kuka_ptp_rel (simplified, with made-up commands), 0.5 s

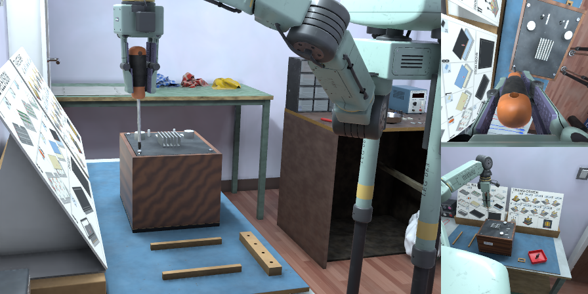R joints -50 122 80 70 61 109 47, 756 78 312, -1 0 -100, -97 -25 1, 29. Torso joints 612. Base. Camera 869 1120 441, -25 -94 -24, -97 25 4

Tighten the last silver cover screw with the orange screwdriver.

PTP_REL {A1 -0.29, A2 -0.04, A3 -0.36, A4 0.39, A5 0.00, A6 -0.10, A7 -55.82}
GRIP(0.0)
